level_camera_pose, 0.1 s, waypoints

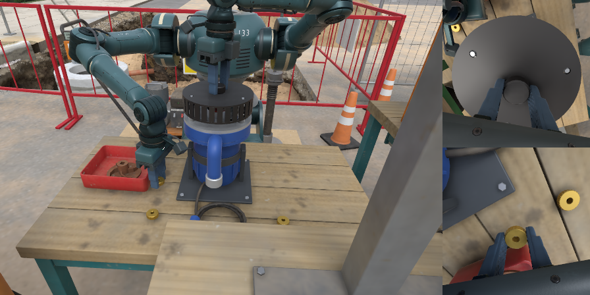R -160 490 606, -1 100 0, -30 0 -95, 29. L 0 247 677, -1 100 0, 58 0 82, 35. Base. Camera 1260, 1 53 85, 100 -3 0
R460623402499600500470500405029 L500562419499600500558500582035 B500500500

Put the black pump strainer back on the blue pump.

R460623401499600500470500405000 L500565419499600500558500582000 B499500500
